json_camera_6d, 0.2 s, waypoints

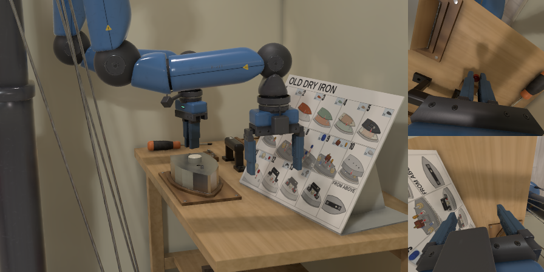R 150 64 1448, 3 97 23, -97 9 -25, 94. L -34 21 1919, 3 97 23, -56 -17 81, 15. Base. Camera 1296, -3 -98 -22
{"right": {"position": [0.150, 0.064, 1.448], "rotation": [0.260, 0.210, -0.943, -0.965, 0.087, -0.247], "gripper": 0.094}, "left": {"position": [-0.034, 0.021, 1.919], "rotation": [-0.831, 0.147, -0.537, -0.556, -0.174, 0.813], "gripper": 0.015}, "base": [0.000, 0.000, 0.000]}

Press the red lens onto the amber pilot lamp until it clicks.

{"right": {"position": [0.150, 0.064, 1.448], "rotation": [0.260, 0.210, -0.943, -0.965, 0.087, -0.247], "gripper": 0.094}, "left": {"position": [-0.031, 0.017, 1.882], "rotation": [-0.734, 0.171, -0.658, -0.679, -0.141, 0.721], "gripper": 0.000}, "base": [0.000, 0.000, 0.000]}
